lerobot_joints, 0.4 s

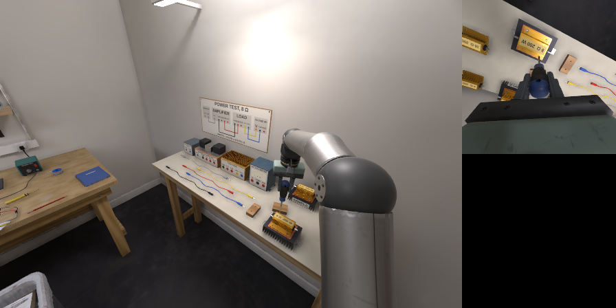R joints -3 28 -1 79 0 72 5, 611 23 219, 2 0 -100, 5 100 0, 31. Torso joints 494. Base. Camera 22 163 684, 87 13 -47, 14 -99 0
{"j1.pos": -3.3, "j2.pos": 28.1, "j3.pos": -1.3, "j4.pos": 78.9, "j5.pos": 0.5, "j6.pos": 71.8, "j7.pos": 4.8, "grip.pos": 28, "t1.pos": 494.4, "forward.pos": 0.0, "left.pos": 0.0, "turn_left.pos": 0.0}

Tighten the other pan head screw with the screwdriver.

{"j1.pos": -10.2, "j2.pos": 29.1, "j3.pos": -11.0, "j4.pos": 78.3, "j5.pos": 4.9, "j6.pos": 72.5, "j7.pos": 50.7, "grip.pos": 20, "t1.pos": 494.0, "forward.pos": -0.2, "left.pos": 0.1, "turn_left.pos": 0.0}
